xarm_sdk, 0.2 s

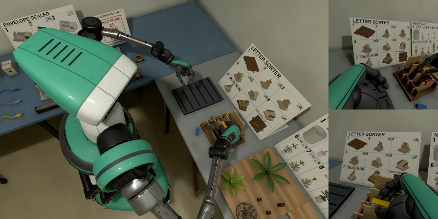R 530 -157 131, 23 61 -75, 97 -11 21, 8, tips 16 34 125, 23 58 126, 6 57 125, -10 42 56, -22 41 51. L 472 115 193, -11 -70 -70, -99 16 0, 19, tips 15 -30 124, 24 -64 125, 6 -64 126, -10 -41 66, -21 -39 59. Base. Camera 86 -406 1058, 21 44 -87, 89 -46 -2
right.set_servo_cartesian([530.1, -156.6, 131.3, 164.4, -38.4, 93.2])
right.set_gripper_position(75)
right.move_thumb(16.2, 33.8, 124.7)
right.move_index(23.3, 57.9, 125.8)
right.move_middle(5.8, 56.6, 125.5)
right.move_ring(-9.7, 42.4, 56.2)
right.move_little(-22.0, 41.5, 51.3)
left.set_servo_cartesian([471.7, 115.3, 193.2, -179.7, -45.2, -99.3])
left.set_gripper_position(168)
left.move_thumb(14.8, -29.7, 124.3)
left.move_index(23.5, -63.7, 125.5)
left.move_middle(6.2, -63.7, 125.7)
left.move_ring(-10.1, -40.8, 66.2)
left.move_little(-21.1, -39.4, 59.3)
base.move(0.0, 0.0, 0.0)

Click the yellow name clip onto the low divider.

right.set_servo_cartesian([530.2, -156.5, 125.8, 164.4, -38.5, 93.1])
right.set_gripper_position(0)
right.move_thumb(17.9, 42.9, 121.7)
right.move_index(22.6, 53.5, 124.5)
right.move_middle(6.1, 52.5, 123.1)
right.move_ring(-9.8, 42.6, 56.0)
right.move_little(-21.4, 40.7, 52.1)
left.set_gripper_position(166)
left.move_thumb(15.0, -29.7, 124.3)
left.move_index(23.5, -63.4, 125.5)
left.move_ring(-10.2, -40.8, 66.3)
left.move_little(-20.7, -39.4, 59.3)
